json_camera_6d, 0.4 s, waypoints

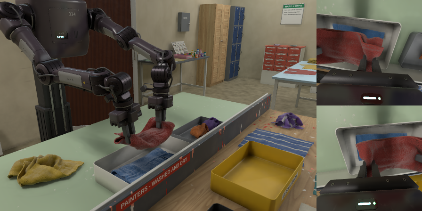R -101 120 877, 14 93 35, 63 -35 69, 13. L 10 79 1002, -1 98 18, 62 -13 77, 14. Base. Camera 562, 0 -95 -31
{"right": {"position": [-0.101, 0.120, 0.877], "rotation": [-0.767, -0.124, 0.629, 0.627, -0.353, 0.695], "gripper": 0.013}, "left": {"position": [0.010, 0.079, 1.002], "rotation": [-0.783, -0.116, 0.611, 0.622, -0.135, 0.771], "gripper": 0.014}, "base": [0.000, 0.000, 0.000]}

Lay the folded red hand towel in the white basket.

{"right": {"position": [-0.101, 0.187, 0.899], "rotation": [-0.767, -0.124, 0.629, 0.627, -0.351, 0.695], "gripper": 0.009}, "left": {"position": [0.010, 0.147, 1.025], "rotation": [-0.783, -0.117, 0.611, 0.622, -0.139, 0.771], "gripper": 0.009}, "base": [0.000, 0.000, 0.000]}
